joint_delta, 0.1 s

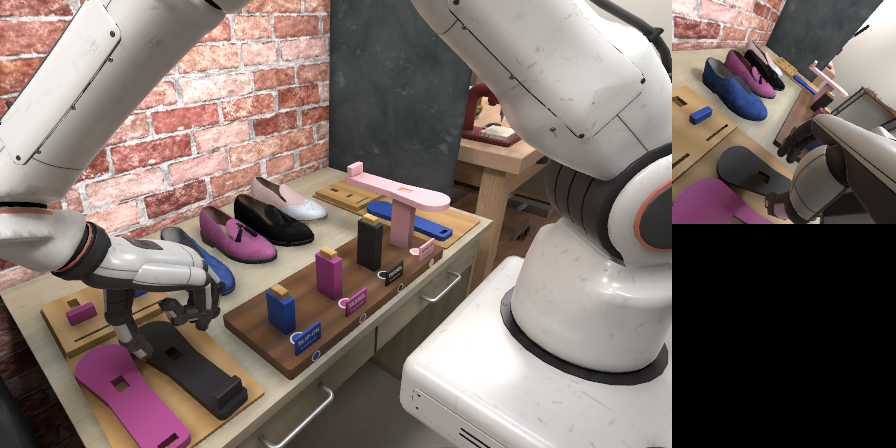R joints -45 42 90 -54 91 120, 507 295 75, 1 0 -100, 4 -100 0, 64, tips 21 24 177, 34 109 178, 9 109 178, -14 57 94, -30 56 85. Torso joints 508. Base. Camera 28 453 495, 60 -64 -48, -73 -68 0

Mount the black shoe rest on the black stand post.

R500507499502493506501t500500500i499500500m500500500r500500500l500500500 B500500500
